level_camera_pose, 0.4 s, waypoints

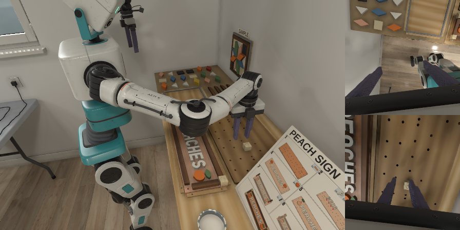R 251 574 649, -1 100 1, 99 1 14, 40. L -262 314 1205, 0 100 0, 41 0 -91, 128. Base. Camera 635, -4 56 82, 100 8 0
R563643412499600501599501514040 L435579551500600500541500409128 B500500500

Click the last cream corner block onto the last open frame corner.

R569645407500600500599500514040
